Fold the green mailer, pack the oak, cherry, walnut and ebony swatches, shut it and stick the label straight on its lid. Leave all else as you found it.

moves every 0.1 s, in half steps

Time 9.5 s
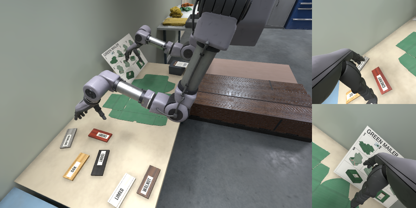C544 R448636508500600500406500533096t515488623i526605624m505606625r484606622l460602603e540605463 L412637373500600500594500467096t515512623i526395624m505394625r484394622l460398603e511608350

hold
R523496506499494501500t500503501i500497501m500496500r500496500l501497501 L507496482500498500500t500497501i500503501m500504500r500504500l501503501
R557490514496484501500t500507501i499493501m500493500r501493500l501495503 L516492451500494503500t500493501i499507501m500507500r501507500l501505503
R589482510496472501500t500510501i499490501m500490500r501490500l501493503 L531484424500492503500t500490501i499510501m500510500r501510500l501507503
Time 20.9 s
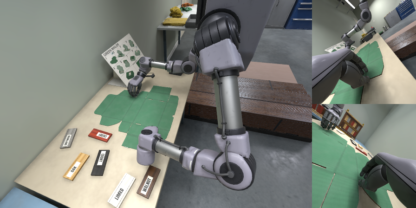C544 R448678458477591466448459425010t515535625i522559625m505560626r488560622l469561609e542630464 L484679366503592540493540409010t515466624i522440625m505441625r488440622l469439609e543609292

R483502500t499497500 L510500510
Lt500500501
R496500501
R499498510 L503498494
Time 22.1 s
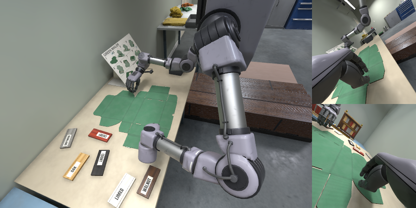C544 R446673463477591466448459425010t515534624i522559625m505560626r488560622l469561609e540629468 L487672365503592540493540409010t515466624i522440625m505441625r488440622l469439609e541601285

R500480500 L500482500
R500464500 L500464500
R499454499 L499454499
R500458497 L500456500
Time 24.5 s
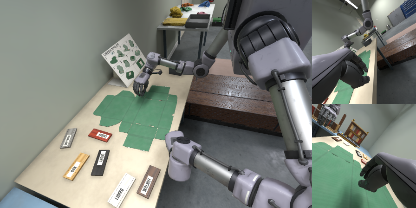C544 R463663439480591464454459421010t515534624i522559625m505560626r488560622l469561609e557629451 L511663346500592540500540408011t515466624i522440625m505440625r488440622l469439609e564588261

Lt499508502i501490503m500505496r500503498
Lt499524503i502474503m500516480r501515487l502509496
Lt500537500i504463500m500516463r501520468l504522481
Lt500536497i503467497m500507460r500514456l504523464
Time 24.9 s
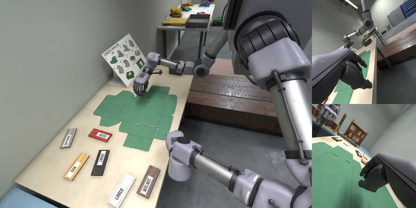C544 R464663439480591464454459421010t515534624i522559625m505560626r488560622l469561609e557629451 L512663346500592540500540408039t514489627i524414629m505456603r489456606l471451603e564588261

Lt501524496i502481496m500501474r500504462l502512459
Lm500500489r500500481l499500473
Lm500500495r500501493l499498488
Lr500500496l500500496
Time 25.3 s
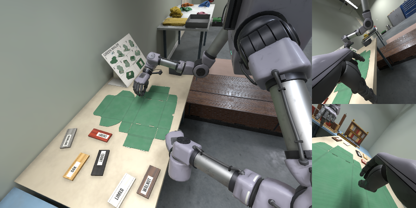C544 R464663439480591464454459421010t515534624i522559625m505560626r488560622l469561609e557629451 L512663346500592540500540408071t515512623i526395625m505457576r489461569l473462562e564588261

Ri500502500 Lr500499497l500500498
Rt500492502i501511503m500494495r500498498
Rt499476503i502526503m500484479r501486487l502491496
Rt500463500i504537500m500483461r501478467l504478481
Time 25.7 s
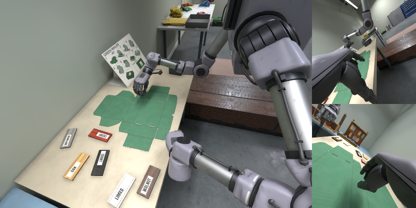C544 R464663439480591464454459421022t515525627i523572628m505551617r489554618l469559609e557629451 L512663346500592540500540408072t515512623i526395625m505456575r489460566l473462560e564588261

Rt500464496i503533496m500492458r500484454l504477464
Rt501476496m500499475r500497464l502488459
Rm500501490r500501482l499500473
Rm500501496r500500494l499502488
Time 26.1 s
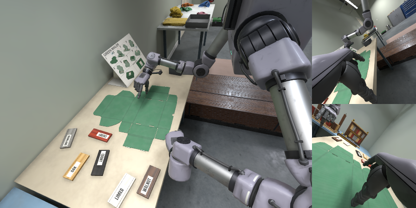C544 R464663439480591464454459421068t515489623i526603625m505542577r489540571l473537564e557629451 L512663346500592540500540408072t515512623i526395625m505456575r489460566l473462560e564588261

Rr500500496l500500496
hold
R500502503t500507501i500497500r500501498 L492500503t500492502i500503501
R499504513501500499500t500511501i500494500l500500499 L470504510500500503500t500489501i500506501
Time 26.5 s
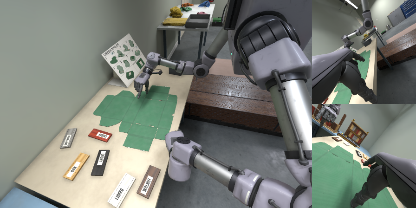C544 R464663439480591464454459421068t515490623i526602626m505543574r489540567l473537560e557629451 L511663346500592540500540408070t515511623i526396625m505456575r489460566l473462560e564589261

R499506521504500499500t499513501i499492500 L451506518501502504500t500487501i499509501
R496508527506498497500t499511497i499492499 L436506524501502504500t500489497i499509500
R496508527506498497500t500511492i499492497 L429506525499502504500t500489492i499509499
R496508527504498499500t501510488i500491493 L422508527496502504500t500489488i499510494
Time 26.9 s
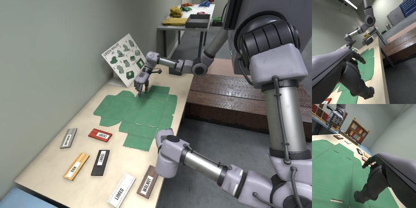C544 R463664444482593467454462419045t515506621i524590625m505543574r489540566l473537559e556628454 L499664350498591541497541409047t516494621i525408626m505456575r489460566l473462560e564606272

R499510530506500497500t501510487i500491489 L422510530t500490487i499510490
R499510533506500497500t500510492i499491487 L421510531496500501500t500490491i500510486
R496510533506500497500t500510496i500491491 L421508531493500501500t500490496i500509490
R497512534506500497500t500510499i499490496 L419508533492500500500t500492499i499509495
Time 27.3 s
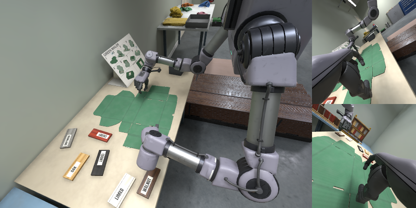C544 R463667451483594471454466418025t516519609i524577611m505543574r489540566l473537559e554626459 L482666356497593538496538407026t516480609i524423611m505456575r489460566l473462560e556621290

R496512535507500496500t500505499i499490499 L424508534492500500500i499509498
R497512534507500496500i500495500 L424508534492500500500i500506499
R497512534506500497500i500495500 L424508534492500497500i500506500
R499514535506500497500 L422508535492498497500
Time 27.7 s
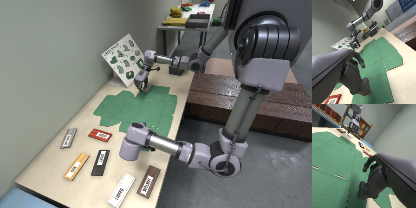C544 R462670458486596475453471417016t516525608i523568610m505543574r489540566l473537559e552624463 L466668363499594533497533406017t516475609i523432610m505456575r489460566l473462560e542628309

R496512535507500496500t500501501 L426510537493498499500t500499500i500503500
R496512533507502496500t500503501 L426512537492498500500t500498500
R499514530507502496500t500500499i500498499 L425514538490500499500t500497500
R499512530506502497500t500503498i499495498m500500498r500500498l500501499 L426514540490500499500t500499499i500503499m500500499l500500499
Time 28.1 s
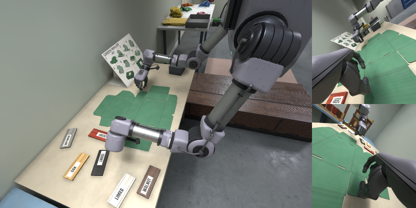C544 R462672465488597480452476416013t516526609i523565610m505543574r489540566l473537559e549622466 L451671371500596528498528404013t516473609i523435610m505456575r489460566l473462560e526627325

R499514527506502497500t500501500i500500499m500501500r500500499l500501500 L432518540490498499500t500501500i500501500
R499516524506502497500t500501500i500499500m500500501 L442520535490498501500t499500500i500499500
R499516521506500497500t500500501i500503501m500500501r500500501l500500501 L455522528490500501500i500499500
R499518518506500497500 L466522523490500501500t500499500l500500501
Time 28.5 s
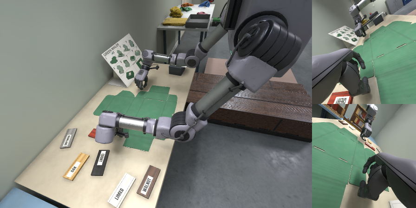C544 R461675471490598483451481415011t516527608i522563609m505544574r489540565l473538559e547620468 L438675378501598521498521402013t515473608i523435609m505456574r489460566l473462559e513620338

R499520513 L476524518492500500500
R500528503501502499500 L489532511
R499528496 L499530507
R500518494 L501518501
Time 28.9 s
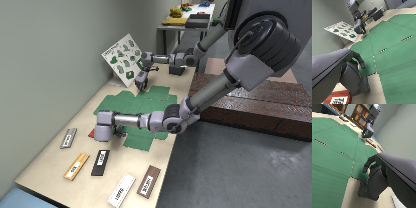C544 R461681472491598485450483415012t516527609i523565609m505544574r489540566l473538560e545619468 L435681381501598518498518402012t516473608i523435609m505456574r489460566l473462560e508616343

L500504500
hold
hold
R499506496 L501508504
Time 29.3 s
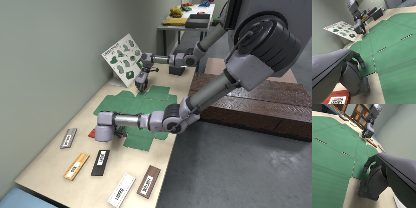C544 R461681472491598485450483415012t516527609i523565609m505544574r489540566l473538560e545619468 L435681381501598518498518402012t516473608i523435609m505456574r489460566l473462560e508616343

R497512492 L503512508
R496510487 L504510513
R497504486 L503504514
R497500486 L504502513
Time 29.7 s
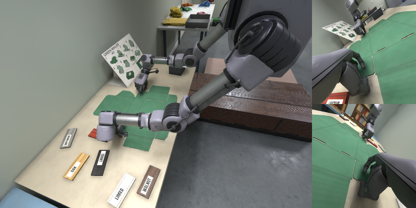C544 R460683470491598485450483415012t516527609i523565609m505544574r489540566l473538560e544619467 L436683383501598518498518402012t516473608i523435609m505456574r489460566l473462560e508616344

R497500489499500501500 L503498511503500500500
R499492496489500508500 L503492506514500500500t500499500
R500484497479500513500t500502499 L501484501523500500500
R501476496482498510500 L503476503520500500500t501496499
